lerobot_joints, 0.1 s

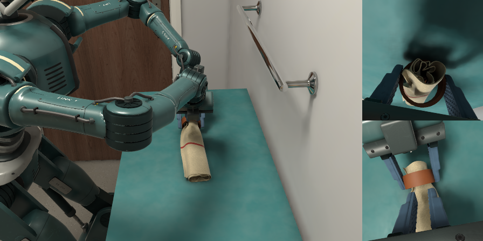R joints 89 23 -99 92 -76 48 -27, 468 61 86, 1 59 -81, 100 -1 1, 18. L joints 96 45 -119 100 -58 39 124, 463 110 31, 2 -57 -82, 100 1 1, 59. Torso joints 337. Base. Camera 450 -951 679, -2 86 -51, 100 0 -3
{"right_j1.pos": 88.8, "right_j2.pos": 22.9, "right_j3.pos": -98.7, "right_j4.pos": 92.2, "right_j5.pos": -76.1, "right_j6.pos": 47.6, "right_j7.pos": -27.3, "right_grip.pos": 16, "left_j1.pos": 96.4, "left_j2.pos": 44.9, "left_j3.pos": -119.2, "left_j4.pos": 99.6, "left_j5.pos": -58.2, "left_j6.pos": 39.4, "left_j7.pos": 123.7, "left_grip.pos": 54, "t1.pos": 336.9, "forward.pos": 0.0, "left.pos": 0.0, "turn_left.pos": 0.0}

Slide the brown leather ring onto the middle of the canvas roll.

{"right_j1.pos": 88.9, "right_j2.pos": 22.8, "right_j3.pos": -98.7, "right_j4.pos": 92.1, "right_j5.pos": -76.0, "right_j6.pos": 47.7, "right_j7.pos": -27.2, "right_grip.pos": 16, "left_j1.pos": 96.4, "left_j2.pos": 45.0, "left_j3.pos": -119.2, "left_j4.pos": 99.6, "left_j5.pos": -58.2, "left_j6.pos": 39.5, "left_j7.pos": 123.7, "left_grip.pos": 50, "t1.pos": 336.9, "forward.pos": 0.0, "left.pos": 0.0, "turn_left.pos": 0.0}
